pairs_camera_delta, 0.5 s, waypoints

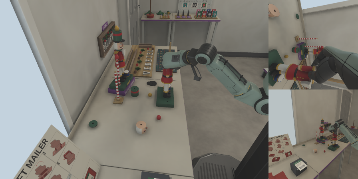R 193 -125 935, 8 6 100, -99 -9 9, 5, tips 19 40 148, 21 74 150, 8 54 75, -13 51 67. Base. Camera 739, -3 -79 -61

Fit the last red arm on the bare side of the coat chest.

position x=+0 y=+6 z=+5 rotation rx=-0.1 ry=+0.0 rz=+0.0 grip=-5 thumb thumb_x=+3 thumb_y=+13 thumb_z=-4 index index_x=+2 index_y=-15 index_z=-5 middle middle_x=+0 middle_y=-1 middle_z=+1 ring ring_x=+0 ring_y=-1 ring_z=+1 | base forward=+0 left=+0 turn_left=+0.0
